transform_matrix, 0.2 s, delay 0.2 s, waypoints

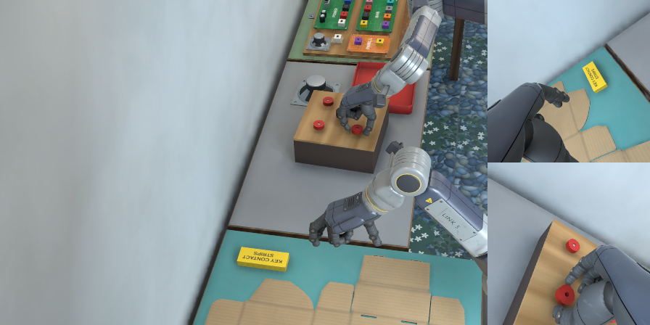R 506 -60 98, 1 1 -100, 95 -32 0, 20, tips 15 22 125, 15 71 125, 7 43 74, -10 40 66, -22 39 59. L 501 358 163, 0 0 -100, -100 0 0, 96, tips 15 12 123, 23 -106 124, 6 -106 125, -10 -40 66, -21 -39 60. Base. Camera 424 1342 1288, 19 -71 -67, -98 -17 -10
right matrix: 0.323 0.946 0.006 0.506 0.946 -0.323 0.008 -0.060 0.009 0.003 -1.000 0.098; gripper: 0.020; thumb: 0.015 0.022 0.125; index: 0.015 0.071 0.125; middle: 0.007 0.043 0.074; ring: -0.010 0.040 0.066; little: -0.022 0.039 0.059
left matrix: 0.001 -1.000 -0.001 0.501 -1.000 -0.001 -0.001 0.358 0.001 0.001 -1.000 0.163; gripper: 0.096; thumb: 0.015 0.012 0.123; index: 0.023 -0.106 0.124; middle: 0.006 -0.106 0.125; ring: -0.010 -0.040 0.066; little: -0.021 -0.039 0.060
base: 0.000 0.000 0.000

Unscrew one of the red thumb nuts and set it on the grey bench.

right matrix: 0.780 0.626 0.001 0.506 0.626 -0.780 -0.003 -0.060 -0.001 0.003 -1.000 0.097; gripper: 0.010; thumb: 0.015 0.030 0.125; index: 0.015 0.064 0.126; middle: 0.006 0.043 0.074; little: -0.020 0.039 0.058
left matrix: 0.000 -1.000 0.000 0.501 -1.000 0.000 -0.001 0.359 0.001 0.000 -1.000 0.163; ring: -0.010 -0.040 0.067; little: -0.022 -0.039 0.060
